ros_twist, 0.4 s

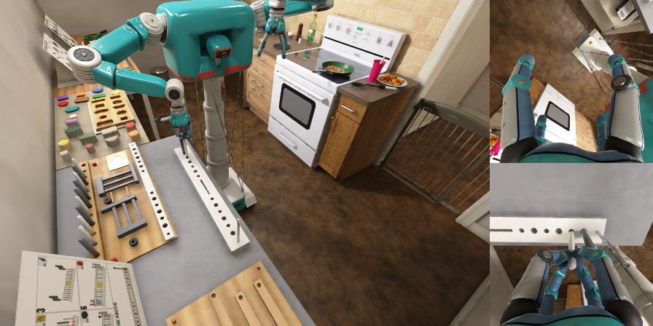R 324 -307 156, 0 -1 -100, -69 72 -1, 7, tips 0 -9 122, 11 0 122, 0 11 123, -10 0 122. L 330 150 445, 0 0 -100, 0 -100 0, 126, tips 0 73 123, 73 0 123, 0 -73 123, -73 0 123. Base. Camera 1138 -526 764, -60 41 -69, 54 84 3

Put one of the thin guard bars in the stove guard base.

right_twist: {linear: {x: 0.002, y: -0.005, z: -0.046}, angular: {x: 0.00, y: 0.00, z: 0.00}}
right_gripper: {position: 0.000}
right_thumb: {thumb_x: 0.000, thumb_y: 0.000, thumb_z: 0.000}
right_index: {index_x: 0.000, index_y: 0.000, index_z: 0.000}
right_middle: {middle_x: 0.000, middle_y: 0.000, middle_z: 0.000}
right_ring: {ring_x: 0.000, ring_y: 0.000, ring_z: 0.000}
left_twist: {linear: {x: 0.000, y: 0.000, z: 0.000}, angular: {x: 0.00, y: 0.00, z: 0.00}}
left_gripper: {position: 0.126}
left_thumb: {thumb_x: 0.000, thumb_y: 0.000, thumb_z: 0.000}
left_index: {index_x: 0.000, index_y: 0.000, index_z: 0.000}
left_middle: {middle_x: 0.000, middle_y: 0.000, middle_z: 0.000}
left_ring: {ring_x: 0.000, ring_y: 0.000, ring_z: 0.000}
cmd_vel: {linear: {x: 0.000, y: 0.000}, angular: {z: 0.000}}
